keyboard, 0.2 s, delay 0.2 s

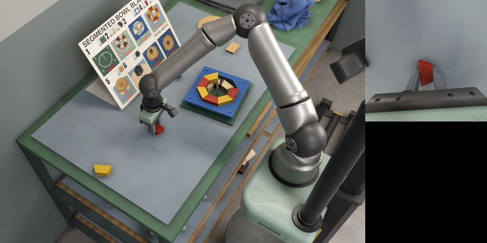R -109 1129 833, 0 100 0, -48 0 -88, 29. Camera 1162, -1 80 61, 100 1 0

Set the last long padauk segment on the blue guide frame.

> d1 r25 w1 x11
